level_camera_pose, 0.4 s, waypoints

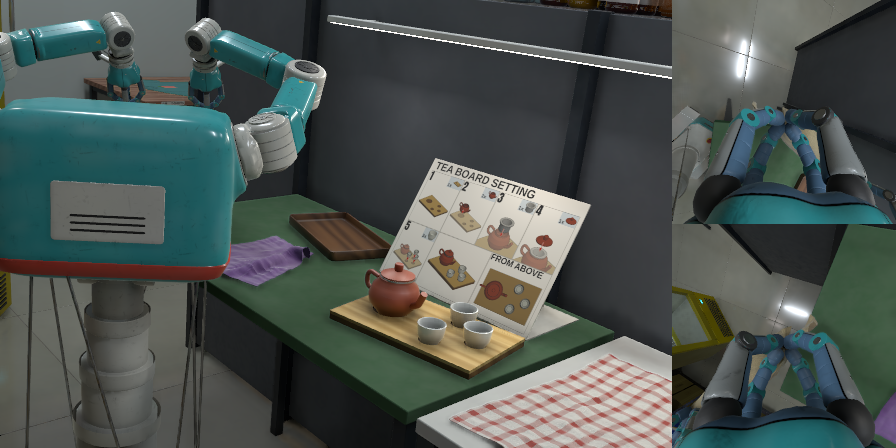R -305 355 2043, -1 86 50, 20 49 -85, 6, tips 0 -9 120, 8 0 120, 0 10 120, -8 0 119. L -501 358 2012, 0 86 50, -21 -49 85, 4, tips 0 10 121, 8 0 120, 0 -7 119, -9 0 119. Base. Camera 628, 3 30 95, 100 -9 0
R424589761499586550520549415006t500500500i500500500m500500500r500500500 L375589753500586550479451585004t500500500i500500500m500500500r500500500 B500500500

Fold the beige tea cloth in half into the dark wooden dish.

R424589761499586550520549415000t500510494i484500491m500485491r513500492 L375589753500587550479451585000t500489494i485500491m500514491r514500492 B499504465
